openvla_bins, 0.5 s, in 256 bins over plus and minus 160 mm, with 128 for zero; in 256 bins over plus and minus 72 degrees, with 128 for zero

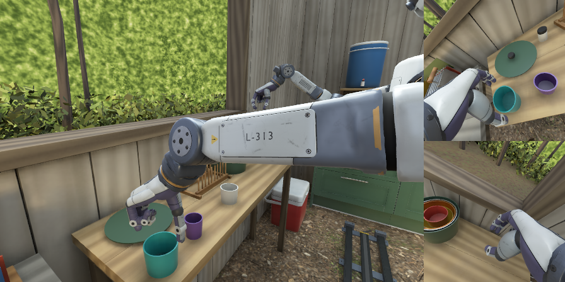R 259 -184 1081, -15 99 2, -82 -14 55, 38, tips 15 21 125, 24 73 126, 6 73 125, -10 41 66, -21 39 60. L -106 178 407, 1 97 24, 91 9 -41, 84, tips 15 3 124, 24 -96 125, 6 -96 126, -10 -40 66, -21 -39 60. Base. Camera 362, 0 -97 -24

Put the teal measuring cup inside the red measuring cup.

128 128 128 128 128 128 100 128 128 128 128 128 128 128 128 128 128 128 128 128 128 128 128 152 135 128 127 128 189 128 122 128 128 132 128 128 132 128 128 128 128 128 128 128 128 128 128
